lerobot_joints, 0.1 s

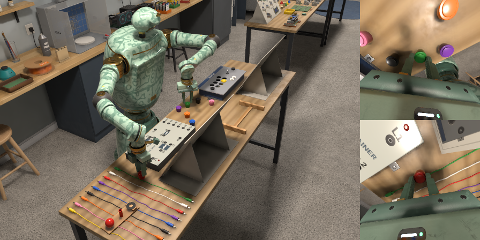R joints 97 62 -85 49 -125 105 58, 555 -597 39, 0 -1 -100, 97 -24 0, 30. L joints 108 14 -100 111 119 -96 81, 413 4 41, 0 0 -100, -71 -71 1, 30. Torso joints 209. Base. Camera 1335 -1374 1035, -48 67 -56, 83 55 -5
{"right_j1.pos": 97.0, "right_j2.pos": 61.7, "right_j3.pos": -85.1, "right_j4.pos": 49.1, "right_j5.pos": -125.2, "right_j6.pos": 104.7, "right_j7.pos": 58.5, "right_grip.pos": 27, "left_j1.pos": 107.8, "left_j2.pos": 14.1, "left_j3.pos": -100.2, "left_j4.pos": 111.2, "left_j5.pos": 118.9, "left_j6.pos": -95.5, "left_j7.pos": 80.6, "left_grip.pos": 28, "t1.pos": 208.7, "forward.pos": 0.0, "left.pos": 0.0, "turn_left.pos": 0.0}

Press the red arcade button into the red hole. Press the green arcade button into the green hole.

{"right_j1.pos": 96.5, "right_j2.pos": 61.5, "right_j3.pos": -85.0, "right_j4.pos": 48.6, "right_j5.pos": -124.9, "right_j6.pos": 104.1, "right_j7.pos": 58.6, "right_grip.pos": 27, "left_j1.pos": 107.3, "left_j2.pos": 14.0, "left_j3.pos": -100.5, "left_j4.pos": 111.0, "left_j5.pos": 118.2, "left_j6.pos": -95.2, "left_j7.pos": 80.5, "left_grip.pos": 28, "t1.pos": 208.6, "forward.pos": 0.0, "left.pos": 0.0, "turn_left.pos": 0.0}
